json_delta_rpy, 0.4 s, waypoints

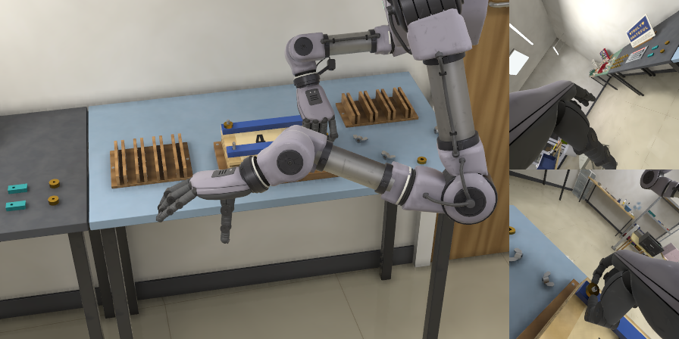R 174 -239 96, 0 0 -100, -36 93 0, 9, tips 15 29 108, 22 62 109, 5 44 65, -12 42 58, -27 39 53. L 432 342 310, 41 23 -89, -91 21 -36, 96, tips 15 12 123, 26 -105 124, 5 -106 125, -16 -106 122, -40 -102 103. Base. Camera 282 1489 1264, 3 -81 -59, -100 -1 -3

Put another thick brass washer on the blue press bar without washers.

{"right": {"position": {"x": -0.1, "y": -0.5, "z": -4.3}, "rotation": {"roll": -0.1, "pitch": -0.1, "yaw": 0.0}, "grip": 0.00, "thumb": {"thumb_x": 0.6, "thumb_y": 3.7, "thumb_z": -1.4}, "index": {"index_x": -1.0, "index_y": -3.6, "index_z": -1.7}, "middle": {"middle_x": 0.0, "middle_y": 0.0, "middle_z": 0.4}, "ring": {"ring_x": 0.2, "ring_y": -0.7, "ring_z": 0.6}, "little": {"little_x": 0.2, "little_y": 0.1, "little_z": -0.1}}, "left": {"position": {"x": 0.1, "y": 0.0, "z": 0.0}}, "base": {"forward": 0.2, "left": 0.0, "turn_left": 0.0}}
